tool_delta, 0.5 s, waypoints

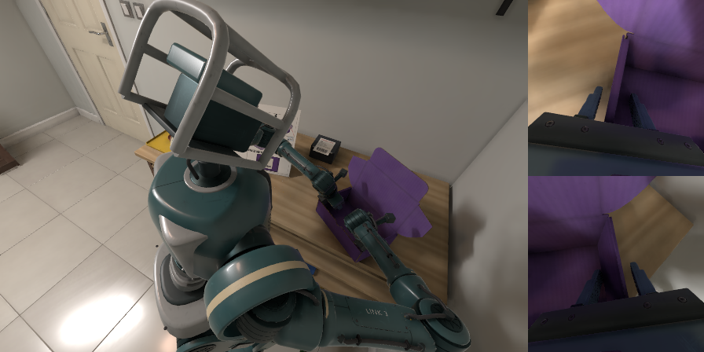R 408 741 398, 58 81 4, 41 -24 -88, 50. L 311 750 607, 46 84 27, 43 5 -90, 48. Base. Camera 776, 2 71 71, 100 -3 0

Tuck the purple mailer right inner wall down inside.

R499506507493501496493 L488498515501504500500 B500500500
